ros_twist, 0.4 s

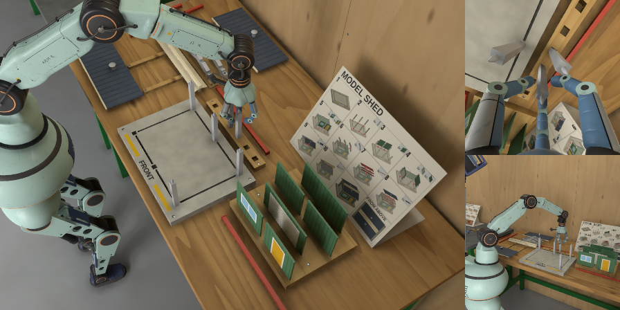R 559 -254 104, 0 0 -100, 100 7 0, 32, tips 0 -24 147, 21 12 146, -21 12 147. Base. Camera 107 -1098 1218, 27 53 -81, 89 -45 0

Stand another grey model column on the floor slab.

twist: {linear: {x: -0.002, y: 0.000, z: -0.070}, angular: {x: 0.00, y: 0.00, z: 0.00}}
gripper: {position: 0.032}
thumb: {thumb_x: 0.000, thumb_y: 0.000, thumb_z: 0.000}
index: {index_x: 0.000, index_y: 0.000, index_z: 0.000}
middle: {middle_x: 0.000, middle_y: 0.000, middle_z: 0.000}
cmd_vel: {linear: {x: 0.000, y: 0.000}, angular: {z: 0.000}}
